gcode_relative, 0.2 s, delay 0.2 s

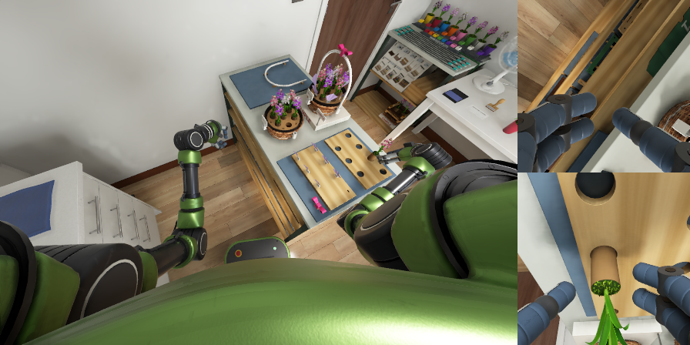R 456 -665 102, 44 17 -88, -35 94 0, 46, tips 0 -32 146, 12 32 147, -12 31 147. L 612 90 152, 33 -24 -91, 74 -53 41, 13, tips 0 16 145, 12 -14 146, -12 -15 146. Base. Camera 95 -10 804, 45 -6 -89, -13 -99 0

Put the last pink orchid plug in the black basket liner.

T1 G91 G1 X7.3 Y2.5 Z-9.5
T2 G91 G1 X0.0 Y0.0 Z0.0 A0.0 B0.0 C0.0 S14.2
